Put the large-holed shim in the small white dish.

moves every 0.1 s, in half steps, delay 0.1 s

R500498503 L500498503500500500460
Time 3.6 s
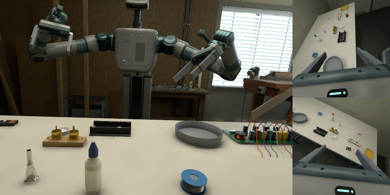C512 R396498442520567429408488462128e326500532 L538519418432564463471523593128e626510508

L489500498500500497460
L471504491504502495460
L443510479509504489460
L415518467515506482460
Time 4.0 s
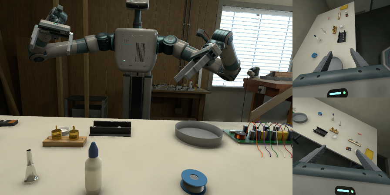C512 R396498442520567429408488462128e326500532 L534520417434567466473522594048e623511503

L394524460516508477474
L384530457516510474500
L384536457516510474500
L388540459516508474500
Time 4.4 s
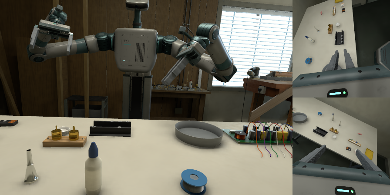C512 R396498442520567429408488463128e326500532 L515525409442578476481515597022e604511483

L390548462517508476500
L393554463517508476500
R501498502 L398566466517508476500
L403574470516508474500
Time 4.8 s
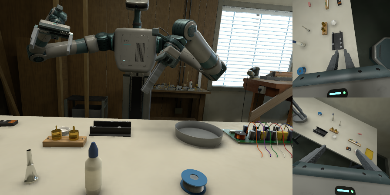C512 R396498442520567429408488463128e326500532 L499533403452586487487508599022e587508471

L418578477514508475500
L434576483512506482500
L456566489506504488500
L472552495
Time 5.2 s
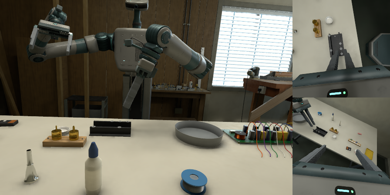C512 R396498442520567429408488463128e326500532 L483548399464593498492499600022e564507462

L484534499
hold
hold
hold
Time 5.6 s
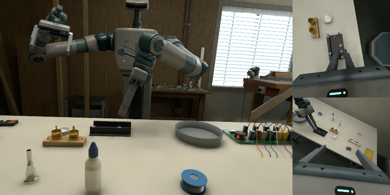C512 R396498442520567429408488462128e326500532 L481552399465594498493500600022e561508462

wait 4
L503496505
L505496504
hold
hold
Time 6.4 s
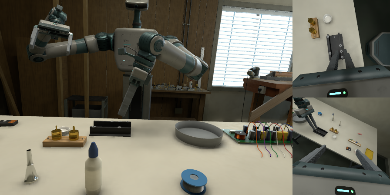C512 R396498442520567429408488462128e326500532 L481552399465593497493500600022e562508462

hold
L497512502
L491526501
L488536501
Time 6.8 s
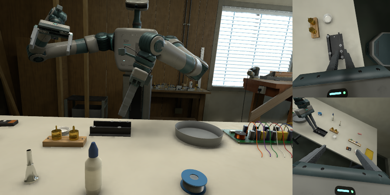C512 R396498442521567429408488462128e326500532 L481553399465593498493500600022e562508462

L487534499
L490526500
L494518502
L498508501
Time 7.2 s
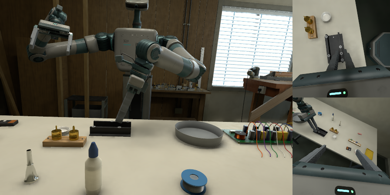C512 R396498442520567429408488462128e326500532 L479559399465593498493500600022e559511463

hold
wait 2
L501498502500498500497
L501500502500498500496
hold
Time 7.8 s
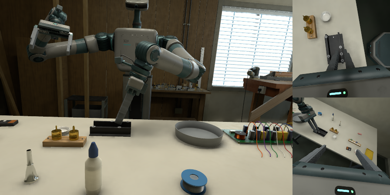C512 R396498442521567429408488462128e326500532 L479560398465593497492500600022e559512463

hold
hold
hold
L502498503500500500497
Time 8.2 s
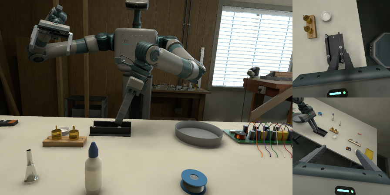C512 R396498442520567429408488462128e326500532 L479560398465594497492500600018e559512463

hold
L503498500500500500497
L503498500
L501498502498500501497
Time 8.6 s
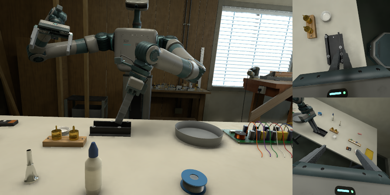C512 R396498442520567429408488462128e326500532 L479560399465594497492500600012e559512463

hold
hold
L503496500500500500496
L503498500500500500509
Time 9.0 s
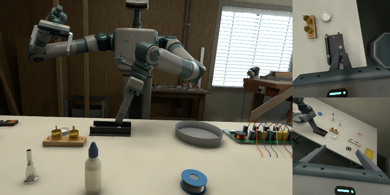C512 R396498442520567429408488462128e326500532 L479560398464593497492500600011e559512463

hold
L502498503
hold
hold
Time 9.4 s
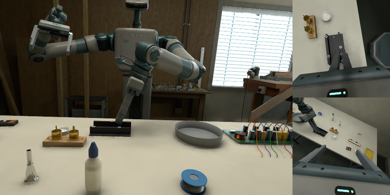C512 R396498442520567429408488462128e326500532 L479560398465593497492500600012e559512463

hold
L501498502
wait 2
L501486502
L501474502
L496452501e486482490
L485438496500498500500
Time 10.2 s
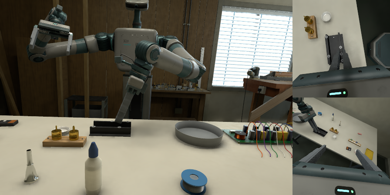C512 R396498442521567429408488462128e326500532 L479558398465593497492500600012e559510462

L458436485501488502500
L432446477501474502500
L410464470500462503500
L401480467497456502500
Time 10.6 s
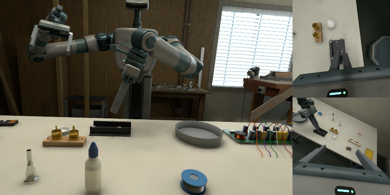C512 R396498442520567429408488462128e326500532 L473549396464593495486499599012e553506460

L399492464497452502500
L399500464497452502500
L400508462497452502500
L403512463497454502500
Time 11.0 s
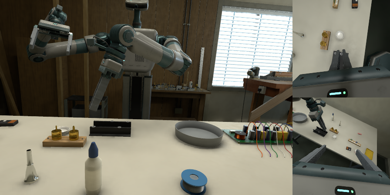C512 R396498442520567429408488462128e326500532 L453547389466593485457499590012e533502458

L414518468497460502500
L427522476497470502500
L449524482497482502500
L468524489
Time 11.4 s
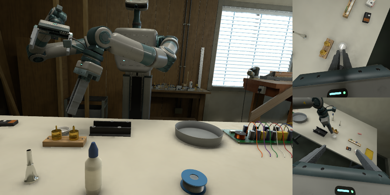C512 R396498442520567429408488463128e326500532 L439550384469593478439499579012e520500459

L487518495
L496508501
hold
hold
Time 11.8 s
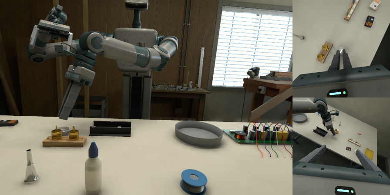C512 R396498442520567429408488462128e326500532 L435554383470592476436500577012e515500460

hold
L496512498
L491528494
L490538492
L492538496
